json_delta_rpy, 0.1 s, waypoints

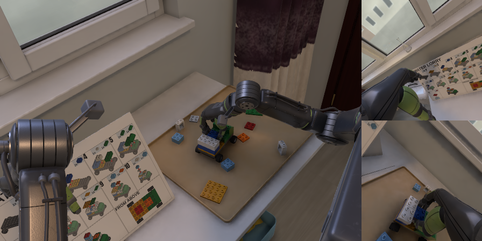R 488 -265 79, 1 1 -100, 100 -8 1, 25, tips 15 24 124, 24 64 125, 6 65 125, -10 43 56, -22 42 51. L 532 249 366, 0 0 -100, -100 0 0, 96, tips 15 12 123, 21 -106 124, 4 -106 125, -13 -107 122, -28 -104 102. Base. Camera 116 385 835, 45 -59 -67, -84 -53 -9

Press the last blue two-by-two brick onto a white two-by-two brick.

{"right": {"position": {"x": -0.9, "y": 0.4, "z": -0.5}, "rotation": {"roll": -0.8, "pitch": 0.7, "yaw": 0.1}, "grip": 0.12, "thumb": {"thumb_x": 0.5, "thumb_y": 4.5, "thumb_z": -1.0}, "index": {"index_x": -0.5, "index_y": -2.0, "index_z": -0.5}, "middle": {"middle_x": 0.1, "middle_y": -1.5, "middle_z": -0.5}, "ring": {"ring_x": -0.1, "ring_y": 0.2, "ring_z": -0.1}, "little": {"little_x": 0.3, "little_y": 0.0, "little_z": -0.1}}, "left": {"position": {"x": -0.3, "y": 0.6, "z": -0.1}, "rotation": {"roll": 0.0, "pitch": -0.1, "yaw": 0.0}}, "base": {"forward": 0.3, "left": -0.8, "turn_left": 0.0}}
